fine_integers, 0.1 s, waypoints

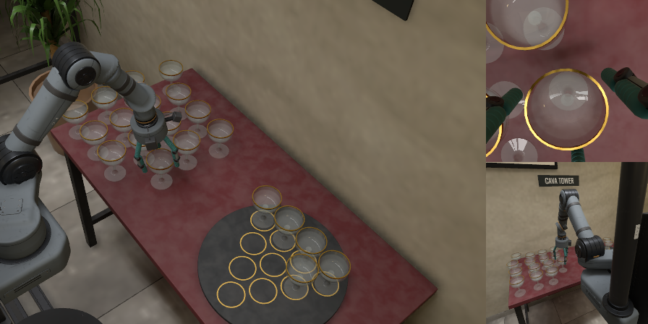R 551 117 112, 18 -1 -98, 48 -87 10, 102. Base. Camera -74 -862 1416, 48 46 -75, 76 -65 8
55117,11665,11217,29746,7796,2642,10171,0,0,0

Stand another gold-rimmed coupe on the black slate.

55175,11642,11293,29741,7762,2759,7672,16,-13,5
